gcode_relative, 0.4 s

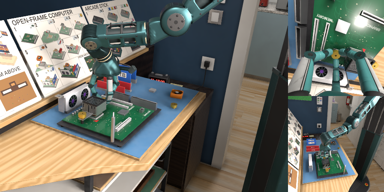R 529 -94 75, 0 0 -100, 65 76 1, 22, tips 0 -19 151, 15 9 151, -19 11 152. Base. Camera 478 946 563, -8 -91 -41, -100 5 7

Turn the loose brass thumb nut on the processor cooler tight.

G91 G1 X-0.2 Y-0.3 Z-0.3 A-0.2 B-0.1 C20.2 S6.5
M100 (index) -2.0 -2.0 -1.7
M100 (middle) 1.1 -0.9 -0.9
